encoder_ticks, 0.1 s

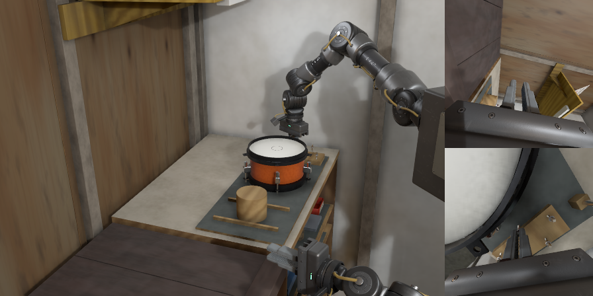R joints 10 114 -68 88 -33 26 -113, 171 -775 64, 0 1 -100, 29 -96 0, 4. L joints 45 24 -53 100 -17 -9 142, 618 -36 189, 51 -86 -2, 1 -1 100, 14. Torso joints 690. Camera 1016 764 821, -31 -87 -39, -94 35 -3
2159,3348,1269,3044,1678,2347,768,4,2560,2318,1442,3182,1858,1948,3669,14,690

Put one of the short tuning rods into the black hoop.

2158,3386,1283,3061,1665,2371,770,0,2559,2319,1443,3183,1858,1949,3669,14,690
